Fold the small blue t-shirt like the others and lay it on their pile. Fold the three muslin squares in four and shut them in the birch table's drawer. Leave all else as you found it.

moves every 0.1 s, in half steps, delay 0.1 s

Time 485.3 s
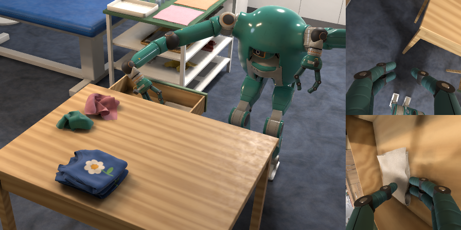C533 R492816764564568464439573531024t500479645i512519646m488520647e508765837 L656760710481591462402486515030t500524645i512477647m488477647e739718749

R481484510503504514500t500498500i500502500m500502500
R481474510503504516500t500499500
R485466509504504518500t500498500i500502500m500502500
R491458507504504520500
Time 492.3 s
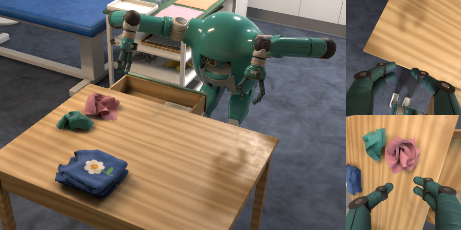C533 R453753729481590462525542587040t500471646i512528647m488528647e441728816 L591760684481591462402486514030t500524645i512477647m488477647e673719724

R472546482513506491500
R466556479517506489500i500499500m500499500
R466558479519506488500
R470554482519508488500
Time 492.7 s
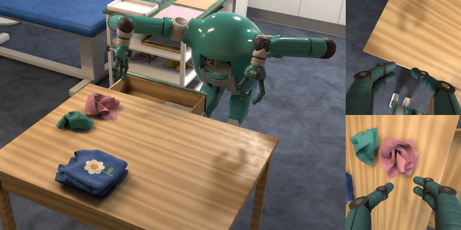C533 R446763726487595473531530590039t500472646i512528647m488527647e442732809 L591760684481591462402486514030t500524645i512477647m488477647e673719724

R479546486515508491500
R485544489511506493500
R491540491
R493536493502500500500
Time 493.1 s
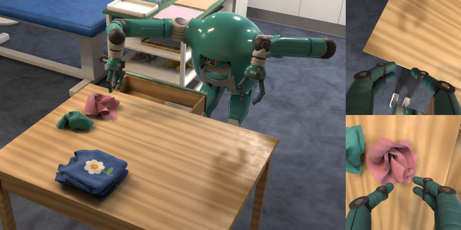C533 R442774723492598484537518591038t500472646i512527647m488527647e443736803 L591760684481591462402486514030t500524645i512477647m488477647e673719724

R495534492
R496532494
R496528496
R496524498
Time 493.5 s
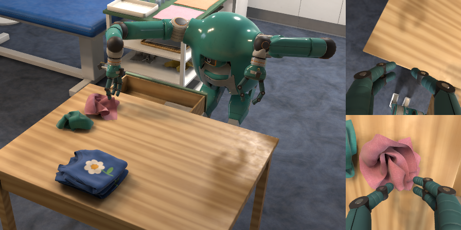C533 R441781721492598485537517591038t500472646i512527647m488527647e443739803 L591760684481591462402486515030t500524645i512477647m488477647e673719724

R498520498
R500512498
hold
hold
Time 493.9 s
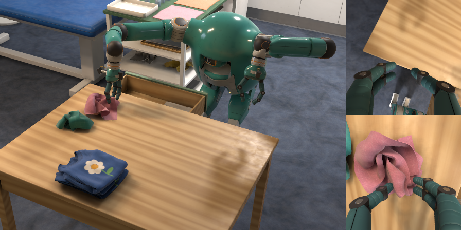C533 R441784721492598484537517591038t500472646i512527647m488527647e443740803 L591760684481591462402486514030t500524645i512477647m488477647e673719724

hold
hold
hold
R500500502
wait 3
Rt500503499i500498499m500497499
Rt500509498i500493499m500493498
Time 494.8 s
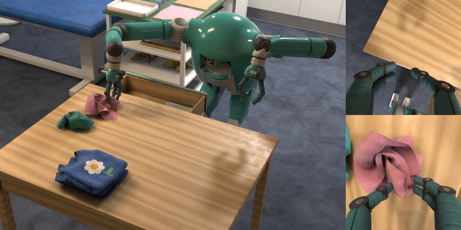C533 R441784721492598484537517591037t500472645i512527646m488526647e443740803 L591760684481591462402486514030t500524645i512477647m488477647e673719724

Rt500514496i500489497m500489497
Rt500514495i500489497m500489497
Rt500511497i500490498m500490498
Rt500507498i500493499m500493499
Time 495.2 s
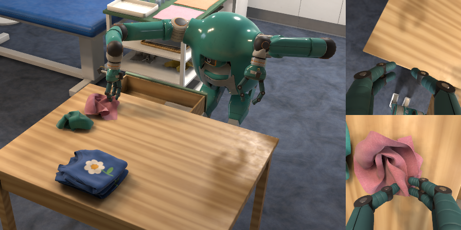C533 R441784721492598484537517591010t500488641i512515644m488514644e443740803 L591760684481591462402486514030t500524645i512477647m488477647e673719724

R502502500t500505499i500494499m500494499
Rt500505499i500495499m500495499
Ri500495500m500496500
Rt500504500m500496500
